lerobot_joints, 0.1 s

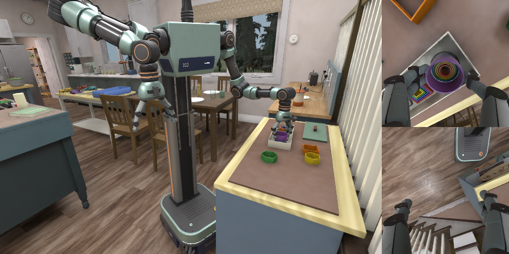R joints -19 111 130 -87 62 133, 363 -369 309, 0 0 -100, 0 100 0, 126, tips 0 -75 146, 12 74 147, -12 74 147. L joints 1 22 97 22 -97 76, 423 355 72, 0 0 -100, -28 -96 0, 61, tips 0 40 145, 12 -38 147, -12 -39 146. Torso joints 842. Base. Camera 968 -616 534, -78 51 -36, 56 82 -5
{"right_j1.pos": -19.1, "right_j2.pos": 111.3, "right_j3.pos": 130.1, "right_j4.pos": -86.6, "right_j5.pos": 61.9, "right_j6.pos": 132.8, "right_grip.pos": 100, "right_thumb_x.pos": 0.0, "right_thumb_y.pos": -74.9, "right_thumb_z.pos": 145.6, "right_index_x.pos": 11.5, "right_index_y.pos": 73.7, "right_index_z.pos": 146.7, "right_middle_x.pos": -11.5, "right_middle_y.pos": 73.7, "right_middle_z.pos": 146.7, "left_j1.pos": 0.9, "left_j2.pos": 22.0, "left_j3.pos": 96.9, "left_j4.pos": 22.0, "left_j5.pos": -97.1, "left_j6.pos": 76.2, "left_grip.pos": 48, "left_thumb_x.pos": 0.0, "left_thumb_y.pos": 39.6, "left_thumb_z.pos": 145.4, "left_index_x.pos": 11.5, "left_index_y.pos": -38.5, "left_index_z.pos": 146.6, "left_middle_x.pos": -11.5, "left_middle_y.pos": -38.5, "left_middle_z.pos": 146.5, "t1.pos": 841.6, "forward.pos": 0.0, "left.pos": 0.0, "turn_left.pos": 0.0}

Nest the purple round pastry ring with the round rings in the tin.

{"right_j1.pos": -19.1, "right_j2.pos": 111.2, "right_j3.pos": 130.1, "right_j4.pos": -86.6, "right_j5.pos": 61.9, "right_j6.pos": 132.8, "right_grip.pos": 100, "right_thumb_x.pos": 0.0, "right_thumb_y.pos": -74.9, "right_thumb_z.pos": 145.6, "right_index_x.pos": 11.5, "right_index_y.pos": 73.6, "right_index_z.pos": 146.8, "right_middle_x.pos": -11.5, "right_middle_y.pos": 73.6, "right_middle_z.pos": 146.8, "left_j1.pos": 0.7, "left_j2.pos": 21.7, "left_j3.pos": 96.1, "left_j4.pos": 21.7, "left_j5.pos": -96.2, "left_j6.pos": 75.8, "left_grip.pos": 37, "left_thumb_x.pos": 0.0, "left_thumb_y.pos": 28.1, "left_thumb_z.pos": 143.6, "left_index_x.pos": 11.5, "left_index_y.pos": -29.5, "left_index_z.pos": 145.6, "left_middle_x.pos": -11.5, "left_middle_y.pos": -28.6, "left_middle_z.pos": 145.5, "t1.pos": 841.6, "forward.pos": 0.0, "left.pos": -0.2, "turn_left.pos": 0.0}
